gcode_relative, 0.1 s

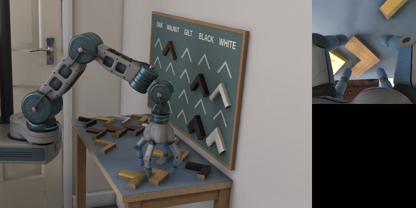R 545 -253 38, -1 0 -100, 86 -52 -1, 99, tips 0 -59 157, 59 0 157, 0 59 157, -58 0 157. Base. Camera 406 -1628 641, 9 96 -27, 100 -7 5

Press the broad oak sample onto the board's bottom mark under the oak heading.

G91 G1 X0.9 Y0.2 Z-6.0 A0.0 B0.0 C0.0 S99.0
